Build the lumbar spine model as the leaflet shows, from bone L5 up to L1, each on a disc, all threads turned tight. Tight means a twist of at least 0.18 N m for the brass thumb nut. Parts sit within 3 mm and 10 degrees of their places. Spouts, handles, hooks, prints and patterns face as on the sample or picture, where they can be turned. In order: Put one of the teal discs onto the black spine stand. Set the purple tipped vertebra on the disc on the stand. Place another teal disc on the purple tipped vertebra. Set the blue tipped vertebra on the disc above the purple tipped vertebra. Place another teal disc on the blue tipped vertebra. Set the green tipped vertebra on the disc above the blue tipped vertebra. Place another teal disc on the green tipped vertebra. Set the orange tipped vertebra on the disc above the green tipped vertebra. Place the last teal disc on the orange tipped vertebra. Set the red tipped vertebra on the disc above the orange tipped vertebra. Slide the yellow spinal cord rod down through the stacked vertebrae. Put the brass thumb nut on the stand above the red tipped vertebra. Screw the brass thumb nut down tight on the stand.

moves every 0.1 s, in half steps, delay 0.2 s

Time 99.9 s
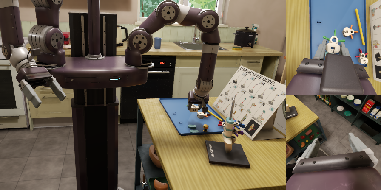C521 R429584439565562456453487412094e394480471 L576629548508579561599498490045e564517513

L523450459500540502500
L523450459500538502500
L523452459500538500500
L523452457500540500500
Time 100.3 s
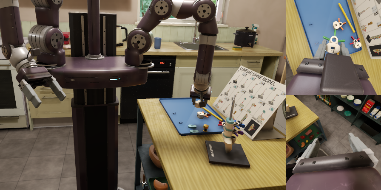C521 R429584439565562456453487412094e394480471 L581619539524579557592499462045e558507508

L523450457500540500500
L523450457500540500500
L521450457500540500500
L521450455500540500500
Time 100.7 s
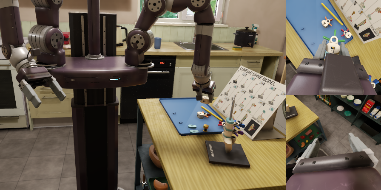C521 R429584439565562456453488412094e394480471 L586609530540579547577499437045e551497505

L521448455500540500500
L523448453500540500500
L523448453500540500500
L521448453500538500500
